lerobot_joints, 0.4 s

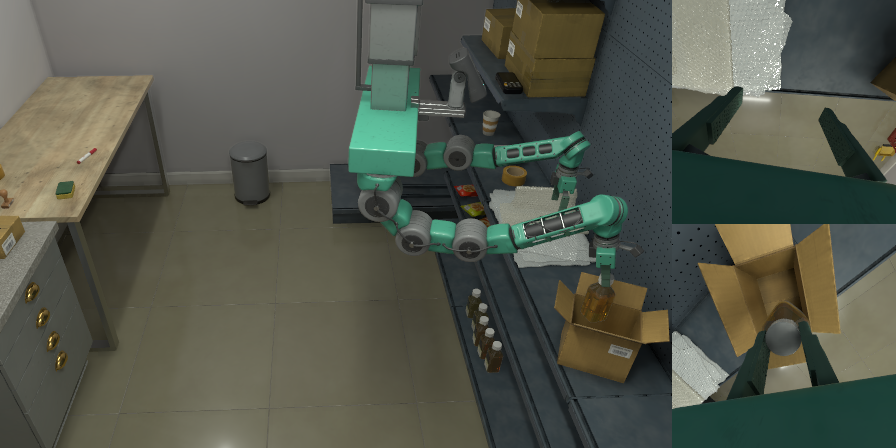R joints 6 43 35 43 126 138 136, 670 -312 1136, 23 -6 -97, -26 -97 -1, 37. L joints -11 38 58 14 125 141 136, 612 122 1096, 0 0 -100, 0 -100 0, 104. Torso joints 340. Base. Camera 67 -1665 2282, -11 79 -60, 99 14 0
{"right_j1.pos": 5.8, "right_j2.pos": 42.9, "right_j3.pos": 35.2, "right_j4.pos": 43.2, "right_j5.pos": 125.9, "right_j6.pos": 137.6, "right_j7.pos": 136.3, "right_grip.pos": 35, "left_j1.pos": -10.6, "left_j2.pos": 37.5, "left_j3.pos": 57.9, "left_j4.pos": 14.3, "left_j5.pos": 124.9, "left_j6.pos": 141.5, "left_j7.pos": 135.5, "left_grip.pos": 100, "t1.pos": 340.0, "forward.pos": 0.0, "left.pos": 0.0, "turn_left.pos": 0.0}

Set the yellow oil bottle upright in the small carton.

{"right_j1.pos": 5.7, "right_j2.pos": 40.3, "right_j3.pos": 33.1, "right_j4.pos": 46.0, "right_j5.pos": 128.5, "right_j6.pos": 133.8, "right_j7.pos": 139.1, "right_grip.pos": 27, "left_j1.pos": -10.6, "left_j2.pos": 37.6, "left_j3.pos": 57.8, "left_j4.pos": 14.2, "left_j5.pos": 125.0, "left_j6.pos": 141.5, "left_j7.pos": 135.6, "left_grip.pos": 100, "t1.pos": 340.0, "forward.pos": 0.0, "left.pos": -0.1, "turn_left.pos": 0.0}
